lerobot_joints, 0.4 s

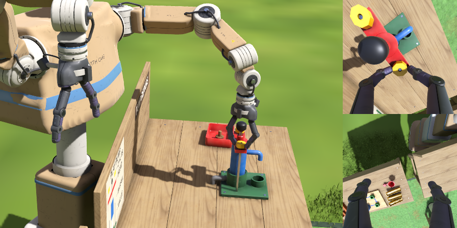R joints -16 146 23 89 -84 52 23, 343 -437 528, 3 0 -100, 0 100 0, 126, tips 0 -74 146, 0 74 147. L joints 98 22 -124 66 -64 19 -54, 482 298 202, -1 0 -100, 99 -17 -1, 31, tips 0 25 145, 0 -23 146. Torso joints 626. Base. Camera 1000 -1351 1034, -39 83 -40, 90 44 3
{"right_j1.pos": -15.7, "right_j2.pos": 146.0, "right_j3.pos": 23.3, "right_j4.pos": 89.3, "right_j5.pos": -84.3, "right_j6.pos": 52.3, "right_j7.pos": 23.4, "right_grip.pos": 100, "right_thumb_x.pos": 0.0, "right_thumb_y.pos": -74.4, "right_thumb_z.pos": 146.1, "right_index_x.pos": 0.0, "right_index_y.pos": 73.6, "right_index_z.pos": 146.7, "left_j1.pos": 97.7, "left_j2.pos": 22.5, "left_j3.pos": -124.1, "left_j4.pos": 65.7, "left_j5.pos": -63.8, "left_j6.pos": 18.8, "left_j7.pos": -54.1, "left_grip.pos": 25, "left_thumb_x.pos": 0.0, "left_thumb_y.pos": 24.6, "left_thumb_z.pos": 145.1, "left_index_x.pos": 0.0, "left_index_y.pos": -23.0, "left_index_z.pos": 146.0, "t1.pos": 626.2, "forward.pos": 0.0, "left.pos": 0.0, "turn_left.pos": 0.0}

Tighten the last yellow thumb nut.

{"right_j1.pos": -15.6, "right_j2.pos": 146.0, "right_j3.pos": 23.4, "right_j4.pos": 89.4, "right_j5.pos": -84.3, "right_j6.pos": 52.3, "right_j7.pos": 23.4, "right_grip.pos": 100, "right_thumb_x.pos": 0.0, "right_thumb_y.pos": -74.4, "right_thumb_z.pos": 146.1, "right_index_x.pos": 0.0, "right_index_y.pos": 73.6, "right_index_z.pos": 146.8, "left_j1.pos": 106.0, "left_j2.pos": 26.8, "left_j3.pos": -121.9, "left_j4.pos": 71.5, "left_j5.pos": -70.9, "left_j6.pos": 20.9, "left_j7.pos": -53.6, "left_grip.pos": 33, "left_thumb_x.pos": 0.0, "left_thumb_y.pos": 28.8, "left_thumb_z.pos": 146.1, "left_index_x.pos": 0.0, "left_index_y.pos": -28.8, "left_index_z.pos": 146.0, "t1.pos": 626.2, "forward.pos": -0.2, "left.pos": 0.0, "turn_left.pos": 0.0}
